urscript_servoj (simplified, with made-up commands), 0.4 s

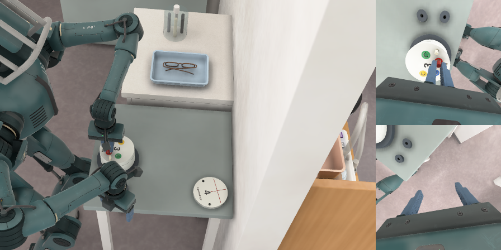R joints 124 58 -125 114 -77 78 -15, 412 -270 969, 1 0 -100, 90 -43 1, 80. L joints 104 11 -105 113 -82 74 10, 327 -20 921, 1 0 -100, -100 -2 -1, 11. Torso joints 367. Base. Camera 616 -941 2347, -2 60 -80, 99 12 7
right: servoj([2.1594, 1.0093, -2.1756, 1.9963, -1.3358, 1.3627, -0.2564])
right: rq_move(69)
left: servoj([1.8101, 0.1862, -1.8293, 1.9635, -1.4360, 1.2928, 0.1764])
left: rq_move(230)
set_torso([0.367])
set_base([0.000, 0.000, 0.0000])

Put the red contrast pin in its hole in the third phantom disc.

left: servoj([1.7879, 0.1812, -1.8516, 1.9616, -1.4661, 1.2751, 0.1837])
left: rq_move(235)
